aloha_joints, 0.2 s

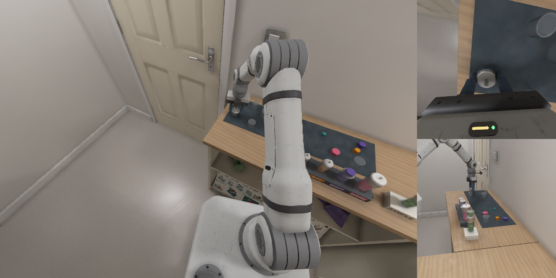R joints -15 50 85 0 45 15, 658 163 890, 0 0 -100, -1 -100 0, 45. Torso joints 549. Base. Camera -6 166 1569, 55 12 -83, 22 -98 0
[-0.265, 0.872, 1.481, 0.006, 0.790, 0.269, 0.40, 0.549, 0.000, 0.000, 0.000]

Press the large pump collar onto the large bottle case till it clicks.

[-0.231, 0.799, 1.561, 0.006, 0.783, 0.278, 0.31, 0.549, 0.000, 0.000, -0.001]
